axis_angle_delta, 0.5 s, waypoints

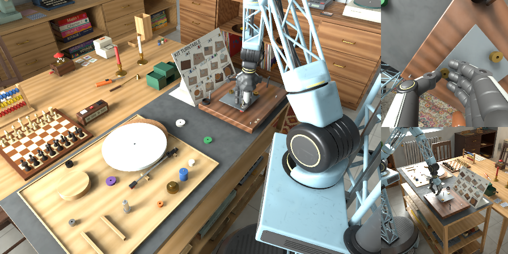R 325 -486 916, 1 -3 -100, 29 -96 3, 15, tips 0 -19 175, 30 16 178, 0 20 178, -30 17 179. Base. Camera 223 590 1709, 25 -70 -67, -95 -32 -1

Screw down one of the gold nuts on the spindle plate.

position: 0.2 0.0 -0.3; rotation: 0.01 -0.03 -1.00 60.9; gripper: 0.3; thumb: 0.0 -0.1 0.3; index: 0.0 0.0 0.0; middle: 0.0 -0.8 0.0; ring: 0.0 0.0 0.0
base: 0.0 0.0 0.0
